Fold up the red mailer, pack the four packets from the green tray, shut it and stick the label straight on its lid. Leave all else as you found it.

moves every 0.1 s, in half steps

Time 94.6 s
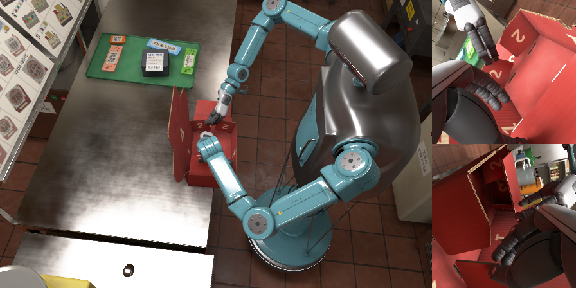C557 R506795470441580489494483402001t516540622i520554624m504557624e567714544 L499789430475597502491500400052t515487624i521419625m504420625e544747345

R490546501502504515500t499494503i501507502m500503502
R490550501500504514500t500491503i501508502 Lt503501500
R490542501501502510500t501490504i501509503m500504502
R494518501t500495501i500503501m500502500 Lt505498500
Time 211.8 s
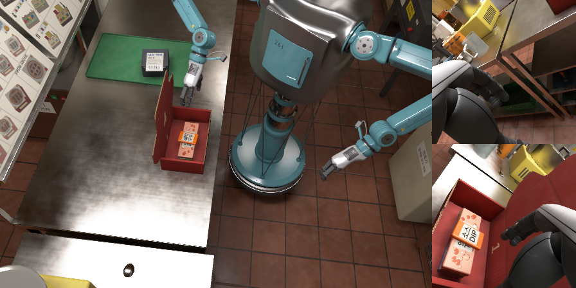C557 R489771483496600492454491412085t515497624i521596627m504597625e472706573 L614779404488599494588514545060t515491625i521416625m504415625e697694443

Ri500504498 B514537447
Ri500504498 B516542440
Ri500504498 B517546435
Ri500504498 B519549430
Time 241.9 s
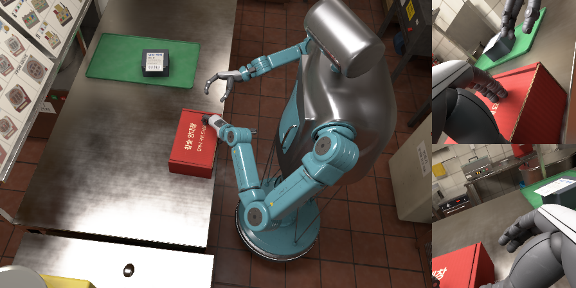C557 R511782495451548427416498555057t515510624i521583625m504583625e619761550 L511793457484596522557527423079t515500624i521409626m504404625e548764357

R461496539531500515500t500512500i500488500m500488500 L502502501512502508500i501497500
R452496550539500518500t500511500i500488500m500488500 L499498502515502510500
R451496552541500517500t500511500i500489500m500489500 L492496502513504509500
R452496550541500517500t500505500i500495500m500495500e466496512 L475496503508502505500i499499500
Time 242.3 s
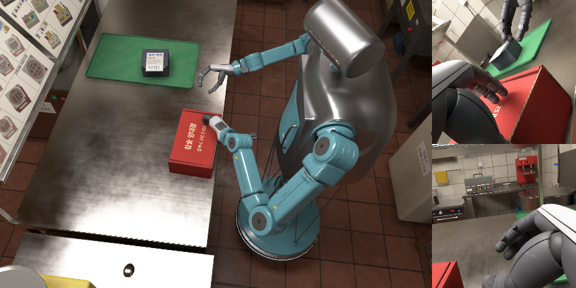C557 R500782506445560442418473550030t515523625i521569626m504569625e613760552 L510793457479593531554538425080t516501624i522406626m504406626e552765354

R450496549540500519500t500503500i500496500m500496500e469498508 L461498506m500499499
R450498549540500519500m500499500e470502502 L454498509
R450498549540500519500t501506499i500495499m500497500e472506499 L458494506499502502500m500499500
R452498550539500518500t500502500i500499500m500499500e473508494 L478466500497508501500
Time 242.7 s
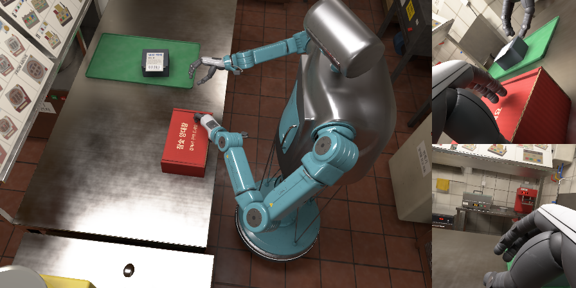C557 R489781517436566461423449538023t515527624i521565625m504566625e607760554 L501792458478592531553538424082t516502624i521405626m504405625e547763356

R452498550539502518500t500502500e472510492 L500434493495514497500t498498501
R453498548540502519500i500502500 L505424482492518497500
R451498547540500519500 L493432470491520499500
R450498549539500518500i500501500 L466448445492524502500t501500500
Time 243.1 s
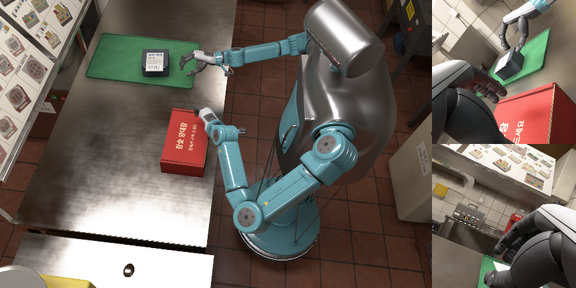C557 R479781528427566480431430521024t515527625i521566625m504566625e601763551 L500777453483594529542533416080t514500625i521405626m504405626e538751351

R452498550539500518500 L443462426491526504500
R453500548540500519500 L430470413491528506500
R455500545537500516500 L428470412490528508500
R472502529524500511500 L428470412490526508500
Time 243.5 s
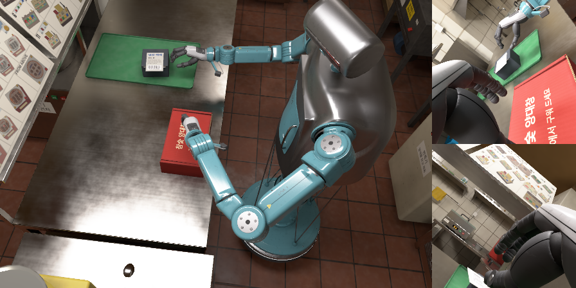C557 R469781538420560497440420500024t515527625i521567625m504566625e594768544 L486771435483595525523529407080t515500625i521405626m504405626e534734339

L427470413491528506500
L429470414493528507500
L436470421493528507500
L460482451494518506500
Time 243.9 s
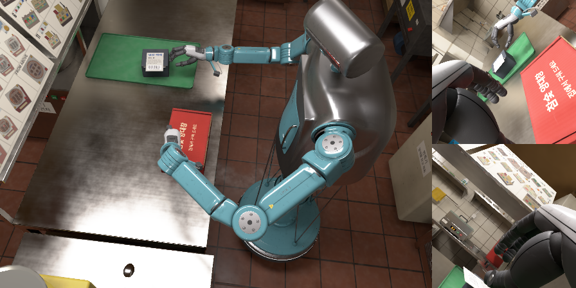C557 R468781539419559498441419498024t515527625i521567625m504566625e593769542 L472764418483596524504525403080t515500625i521405626m504405626e533728337

L486494484
R500500500
hold
hold
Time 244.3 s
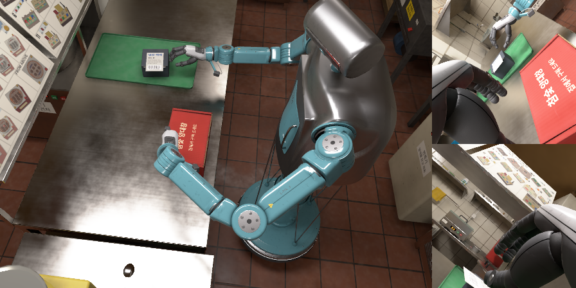C557 R468781539419559498441419498024t515527625i521567625m504566625e593769542 L471764417483596523503524403080t515500625i521405626m504405626e532728338

R486530500 Lt500496500i500503500m500505500
R471558501500502500500 Lt500490500i500509500m500511500
R457562496 Lt500489500i500510500m500512500
R452546498 Lt500490500i500509500m500512500
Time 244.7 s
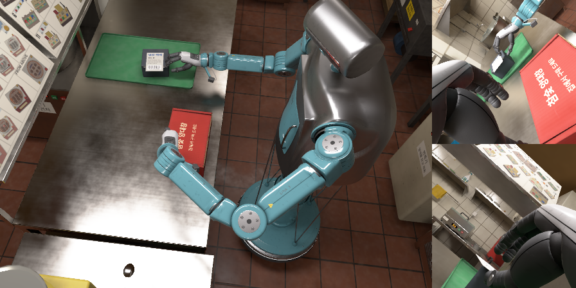C557 R461791539419559499441419499024t515527625i521567625m504566625e586773532 L471764417483596523503524403062t515491625i521414626m504416626e532728338

R468526498 Lt500490500i500509500m500511500
L500500500t500491500i500510500m500505500
Lt500502500i500505500
Lt500493499i500504499m500505499
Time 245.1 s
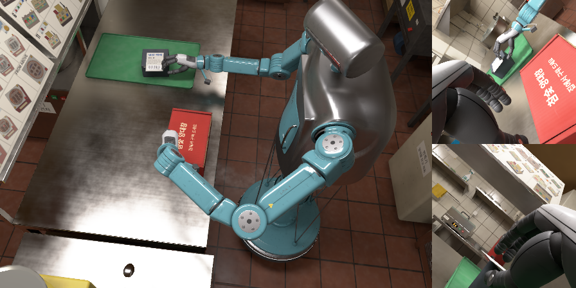C557 R459793539419559499441419499024t515527625i521567625m504566625e581773528 L471764417483596523503524403047t515485625i521423626m504423626e532728338

Lt499500500i500503500m500503500
Lt500496500i500502500m500502500
Lt500493499i500507499m500502499
R490500501 Lt500498500i500501500m500499500
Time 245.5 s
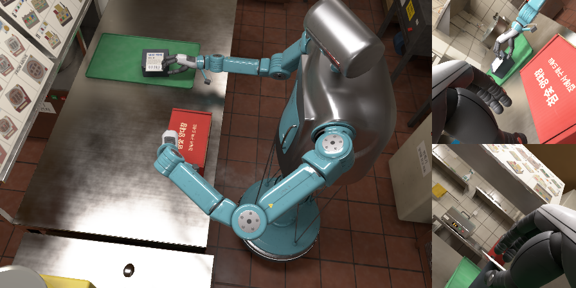C557 R459793539419559499441419499024t515527625i521567625m504566625e581773529 L471764417483596523503524403037t515479624i521428625m504427625e532728338

R474500500 Li500499500m500499500
R463500498
R463502498
R474500500 Lt500501500
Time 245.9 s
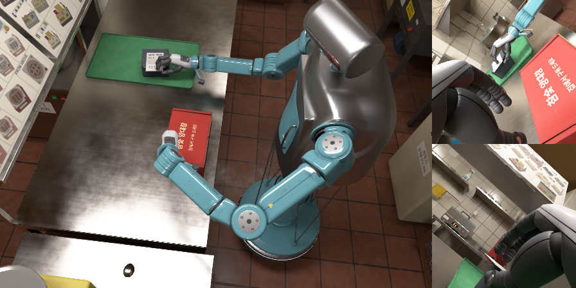C557 R452793538419559499441419499024t515527625i521567625m504566625e574772527 L471764417483596523503524403040t515480625i521426626m504425625e532728338

R488500500
hold
R500500500
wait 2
Rt500501500
Rt500506500i500495500m500495500
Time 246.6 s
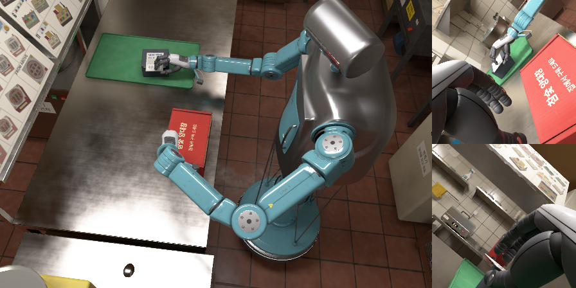C557 R451793538419559499441419499023t515528624i521567625m504566625e572771526 L471764417483596523503524403040t515481624i521426626m504425625e532728338

hold
Rt500505500i500495500m500495500
Rt500505500i500495500m500495500
Rt500505500i500495500m500495500
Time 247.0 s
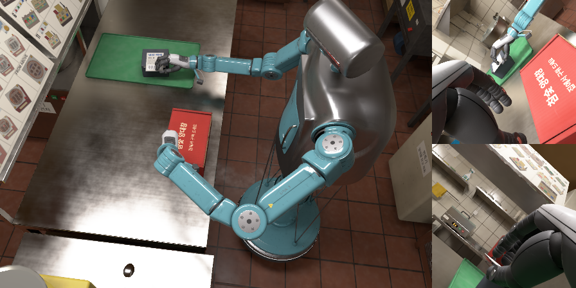C557 R451793538419559499441419499010t515534625i521560626m504559625e572771526 L471764417483596523503524403040t515481624i521426626m504425625e532728338

Ri500495500m500495500
Rt500505500i500494500m500495500
Rt500505500i500495500m500495500
Rt500505500i500494500m500495500
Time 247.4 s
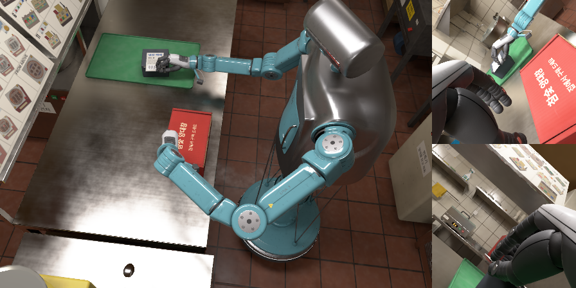C557 R451793538419559499441419499000t515539625i521554626m504554626e572771526 L471764417483596523503524403040t515481624i521426626m504425625e532728338

Rt500502499i500498499m500499499
Rt500507497i499495498m500498498
Rt501511495i499493496m500496497
R500490500t501510496i499493497
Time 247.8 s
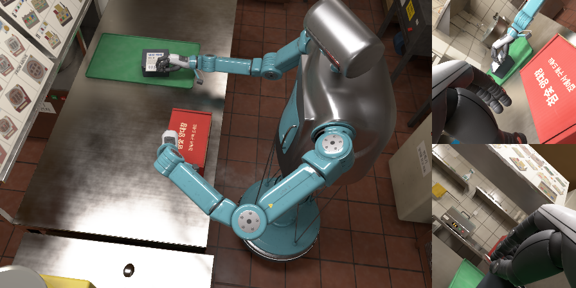C557 R451793538419559499441419499000t515542624i521553625m504554625e572771526 L471764417483596523503524403040t515481624i521426626m504425625e532728338

R503474502t501507497i500494497m500496498
R511458502t501507497i500493497
R516446501499500502500t501509497
R526432500500500504500t501506498i499495498m500498499
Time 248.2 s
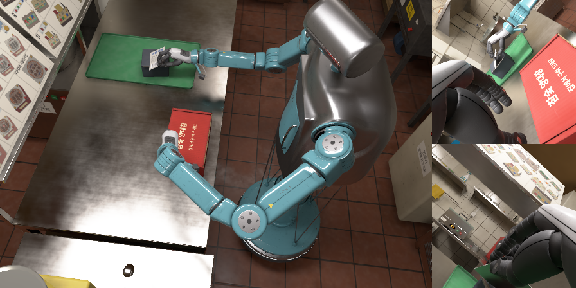C557 R453783539419558499442419499000t515542623i522553625m504553625e576770533 L471764417483596523503524403040t515481624i521426626m504425625e532728338

R536414499500500507500
R534430498
R517466499t501508498i500494498
Rt501506498
